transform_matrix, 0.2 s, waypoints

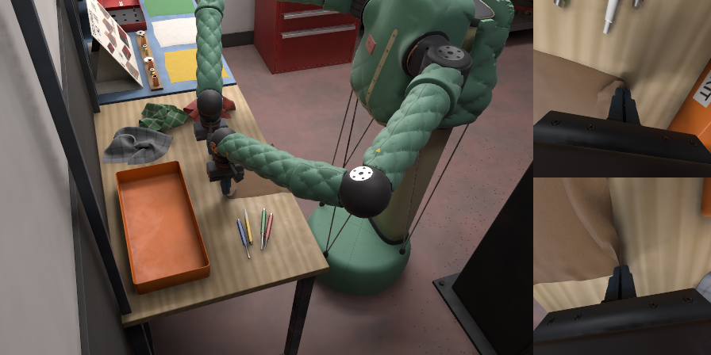R 721 -30 878, 0 0 -100, 100 0 0, 2. L 720 168 877, 0 1 -100, 100 0 0, 2. Base. Camera 967 1176 2011, -25 -65 -72, -95 31 5
right matrix: -0.003 1.000 0.002 0.721 1.000 0.003 -0.003 -0.030 -0.003 0.002 -1.000 0.878; gripper: 0.002
left matrix: 0.001 1.000 0.002 0.720 1.000 -0.001 0.008 0.168 0.008 0.002 -1.000 0.877; gripper: 0.002
base: 0.000 0.000 0.000

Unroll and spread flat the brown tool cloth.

right matrix: -0.001 1.000 -0.001 0.720 1.000 0.001 0.004 -0.030 0.004 -0.001 -1.000 0.878; gripper: 0.026
left matrix: -0.002 1.000 0.001 0.720 1.000 0.002 0.000 0.169 0.000 0.001 -1.000 0.877; gripper: 0.026
